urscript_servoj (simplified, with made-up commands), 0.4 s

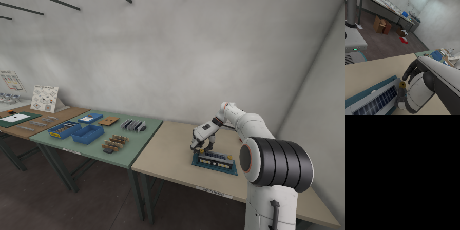R joints 4 25 78 -6 119 -160, 574 80 64, -2 4 -100, -40 92 4, 15, tips 24 41 154, 24 92 157, 9 62 106, -14 57 94, -30 55 85. Torso joints 279. Base. Camera 32 171 576, 88 14 -45, 15 -99 0
servoj([0.0750, 0.4295, 1.3694, -0.1036, 2.0792, -2.8001])
rq_move(226)
set_thumb([0.024, 0.041, 0.154])
set_index([0.024, 0.092, 0.157])
set_middle([0.009, 0.062, 0.106])
set_ring([-0.014, 0.057, 0.094])
set_little([-0.030, 0.055, 0.085])
set_torso([0.279])
set_base([0.000, 0.000, 0.0000])

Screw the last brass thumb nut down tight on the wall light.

servoj([0.0750, 0.4309, 1.3676, -0.1052, 2.0818, -2.7978])
rq_move(236)
set_index([0.025, 0.084, 0.156])
set_ring([-0.015, 0.057, 0.093])
set_little([-0.030, 0.055, 0.084])
set_base([0.000, 0.000, 0.0001])
